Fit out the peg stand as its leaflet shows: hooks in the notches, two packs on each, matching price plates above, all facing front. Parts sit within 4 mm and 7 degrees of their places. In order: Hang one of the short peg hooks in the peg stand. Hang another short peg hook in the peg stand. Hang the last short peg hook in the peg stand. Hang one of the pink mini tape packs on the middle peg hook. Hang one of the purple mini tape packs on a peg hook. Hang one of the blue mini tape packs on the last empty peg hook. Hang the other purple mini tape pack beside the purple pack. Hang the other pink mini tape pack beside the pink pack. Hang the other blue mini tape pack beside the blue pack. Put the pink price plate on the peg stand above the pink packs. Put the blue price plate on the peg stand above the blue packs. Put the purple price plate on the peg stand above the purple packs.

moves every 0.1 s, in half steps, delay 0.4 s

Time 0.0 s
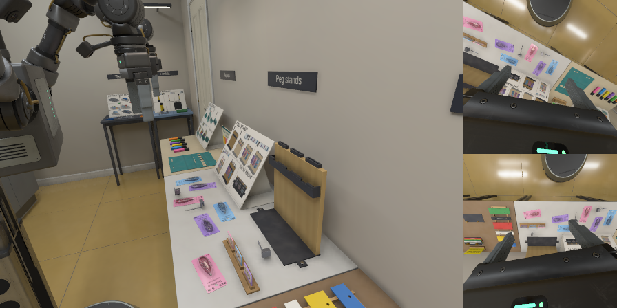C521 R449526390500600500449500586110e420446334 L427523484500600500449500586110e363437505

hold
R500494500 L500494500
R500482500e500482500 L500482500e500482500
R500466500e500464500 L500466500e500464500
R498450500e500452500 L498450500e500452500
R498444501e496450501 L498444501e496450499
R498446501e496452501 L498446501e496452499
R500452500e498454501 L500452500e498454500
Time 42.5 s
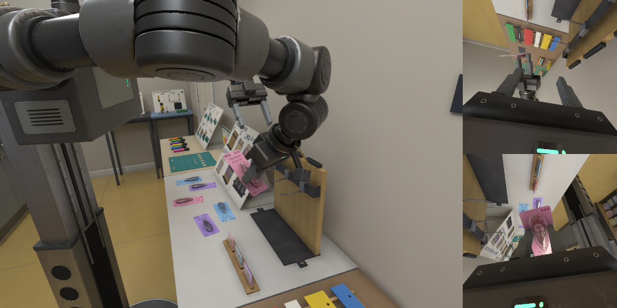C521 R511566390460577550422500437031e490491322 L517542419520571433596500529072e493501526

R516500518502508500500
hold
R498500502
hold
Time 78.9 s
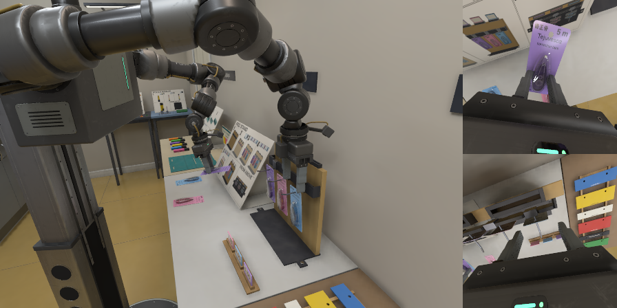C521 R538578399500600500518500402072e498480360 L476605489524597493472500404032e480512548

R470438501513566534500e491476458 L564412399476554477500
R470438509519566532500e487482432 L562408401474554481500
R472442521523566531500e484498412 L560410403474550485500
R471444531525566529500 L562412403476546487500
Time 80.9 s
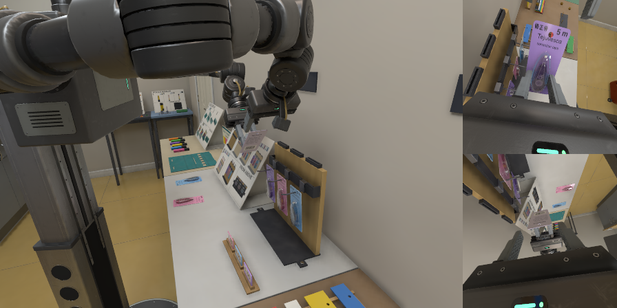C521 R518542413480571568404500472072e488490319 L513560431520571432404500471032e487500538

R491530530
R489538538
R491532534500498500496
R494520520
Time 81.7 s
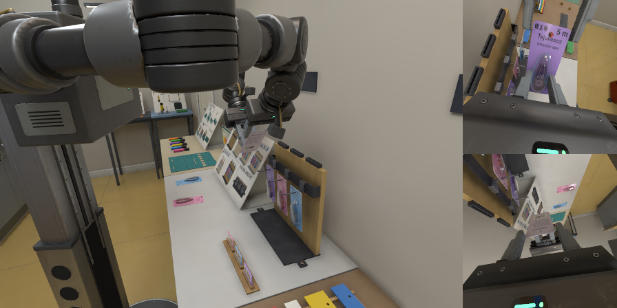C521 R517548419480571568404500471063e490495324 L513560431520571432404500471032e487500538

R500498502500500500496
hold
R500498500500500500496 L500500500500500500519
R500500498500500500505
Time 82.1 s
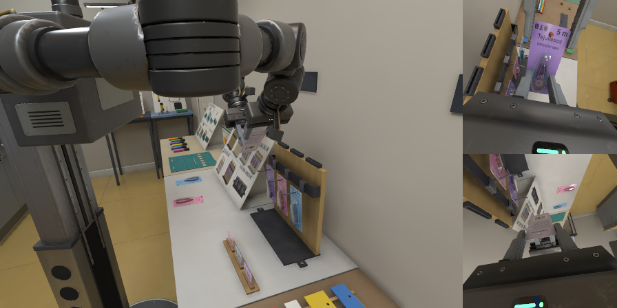C521 R516549420479571568404500471057e490496324 L513560431521571432404500471032e487501538

hold
hold
hold
hold
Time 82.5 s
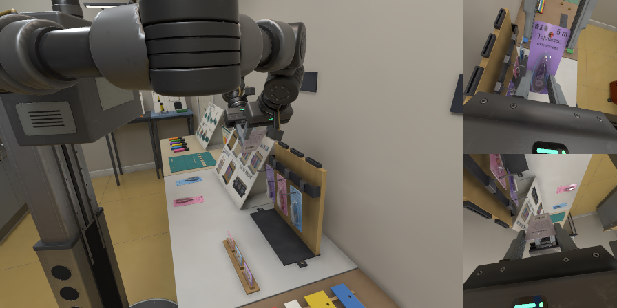C521 R516549420479571567404500471056e491496324 L513560431520570432404500471032e487501539

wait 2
L494490512
L487476534
R500502494498494498500 L473478563506490502500
R502508480492484498500 L456500593516470506500
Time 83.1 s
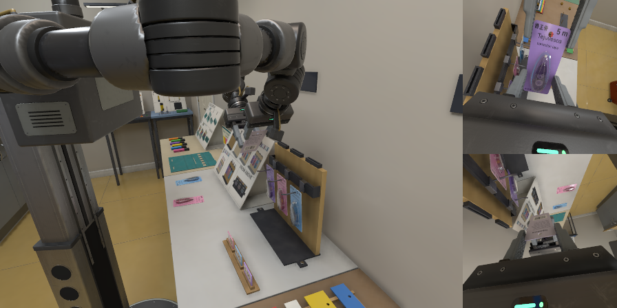C521 R517549420479571567404500471056e491496324 L513560431520570432404500471051e487501538

R505524472486468494500 L440538603524452513500e481472532
R503548470480452490500 L434574593528442517500e506482494
R500562484478440488500 L432600577528436521500e531496451
R498564502476436483500 L431610563527432525500e554502407
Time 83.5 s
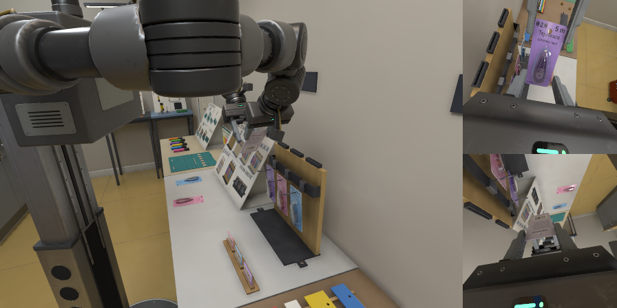C521 R517549419479571567405500470056e491495324 L511557437522571433405500469051e484498544

R494556522476434479500 L427608556525430529500
R487544536479432476500 L419602552523430531500
R483536542483432474500 L407602552521428532500
R485528546487434472500 L399592550515430534500
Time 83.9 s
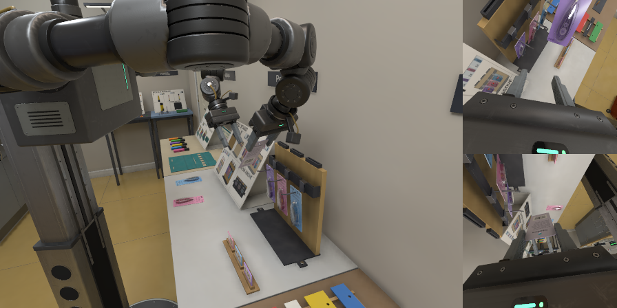C521 R517557415466580550418501443056e495489337 L498569456534584457423499437051e484495545

R489526550489434470500 L391586548511430536500
R489530552493434470500 L385580546507434536500e497568474
R493534556497432470500 L383576543503440532500
R495542554501434470500 L385576542499450528500
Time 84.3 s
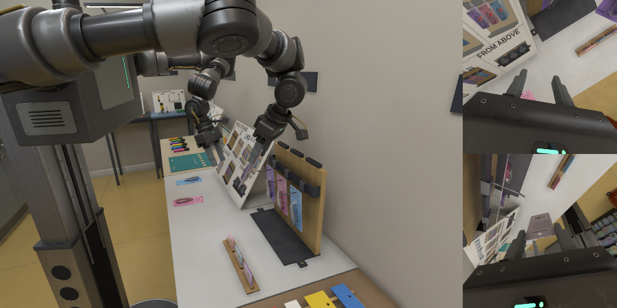C521 R515567420462590521452500412056e499482363 L483590466529595486461499408051e494499523

R499546548503444474500 L407570532500464520500
R505552536502458480500 L438562521
R510548522502474488500e497534524 L470540509500496502500
R510542508e502538510 L488520502
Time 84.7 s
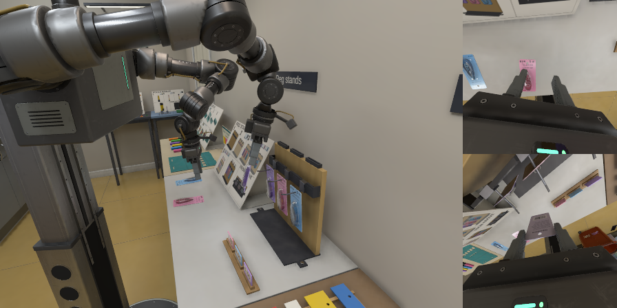C521 R513573431476597501497500400056e497478383 L461606476509600500506499400051e494512516

R508530500e504532500 L500504498
R504526500
R502518502
R500508502
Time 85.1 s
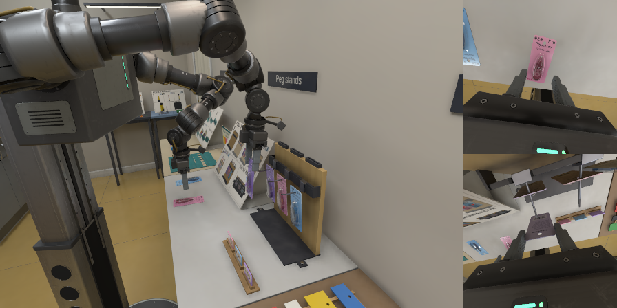C521 R514583439491600497528499404056e495482392 L447618481500600500522500402051e487527523

hold
hold
hold
hold
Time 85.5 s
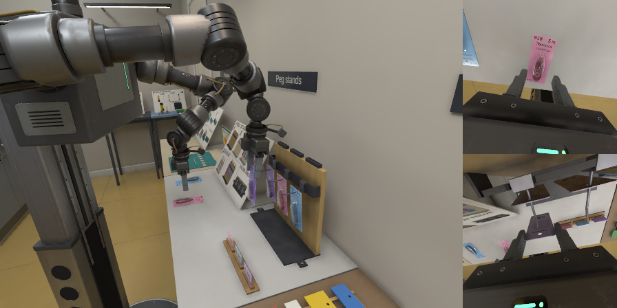C521 R515588439491600497529500404056e495488393 L447619481500600500522500402051e487528523

hold
hold
R506500502 L488526498
R512502502 L478552496e468558513
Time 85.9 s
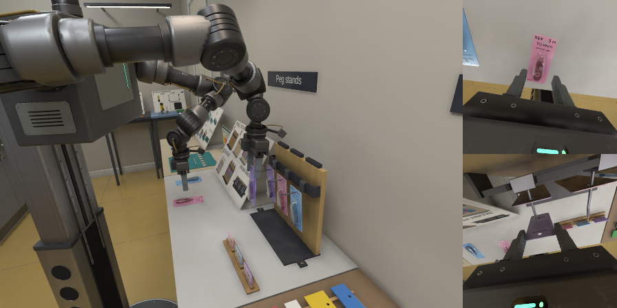C521 R515589439491600497529500404056e495488393 L447619481500600500521500402051e487528523

R514502504e498516506 L474570495e449580527
R512502506e500518504 L482568498500500500496e451566531
R514504506500500496500 L490556500e463544523
R520504504502500492500 L498538500e476524517
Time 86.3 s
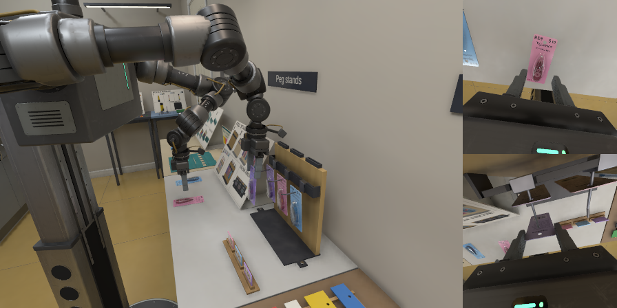C521 R516589439491600497529500404056e495488393 L447620480500600500521500402051e486529523

R524506507504500488500 L500518498498500498496e488512510
R528504507506500484500 L500506498
R528504509506500482500 L500500500500500500496
R526500507504500484500
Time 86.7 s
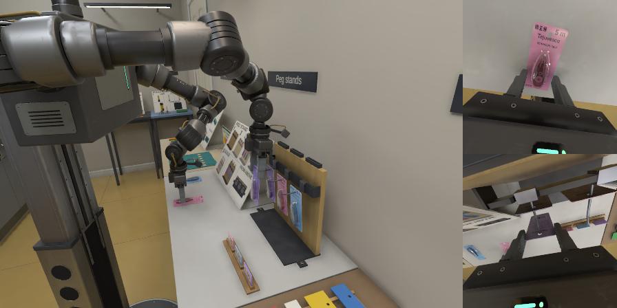C521 R518589440492600497529500404056e494491395 L443634480499600501521501402047e478542528

R514502504 L500500500500500500496
hold
R500500500 L498500500500500500496
hold
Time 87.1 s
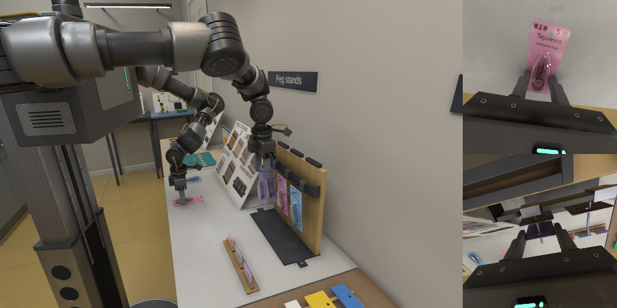C521 R524590441502600501529500404056e495491394 L443636480500600500521500402039e476544529

L500500500500500500496
R500500500500500500505
L500500500500498500496
hold
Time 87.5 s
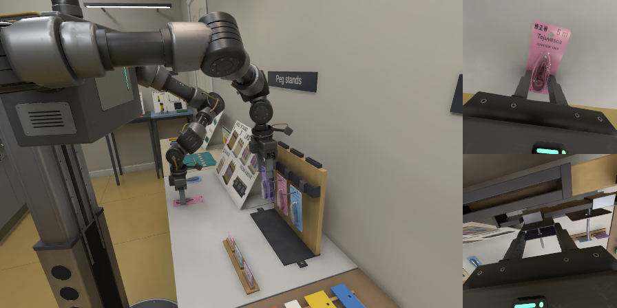C521 R526590442506600501529500404057e495491393 L443636480500600500521500402033e476544529

L500500500500500500505
hold
hold
R500500500500500500511 L506476494
L516450486500504498500
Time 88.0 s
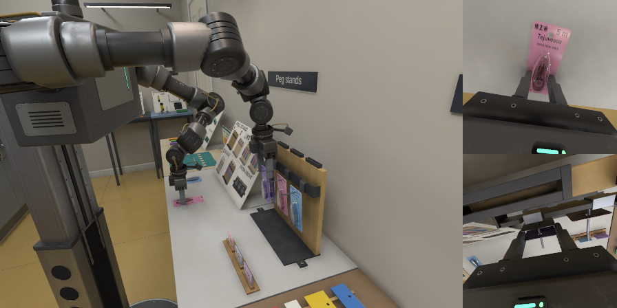C521 R526590442506600501529500404057e495491394 L443636480500600500522500402032e476544529

L539426473500516492500
R498496498 L559418459502528486500
R496472496 L577414448502540478500e575406384
R494442496500502500504 L585418442503548474500e569394381
R492406500500516508500 L591418438501554470500e556382395
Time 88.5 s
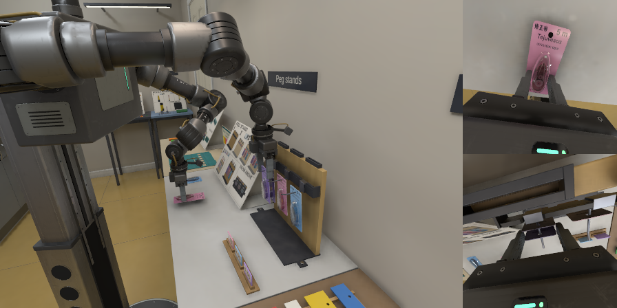C521 R526590442506600501529500404068e495491394 L445630478501600500520499402032e479541527

R490384502498534518500 L589420436497556470500e535394435
R494370504495552528500 L589418436493560470500e520410486
R496372504497562534500e477438534 L585420438489560472500e505440546
R500376500501568538500e475436527 L585414442485560472500e494464600
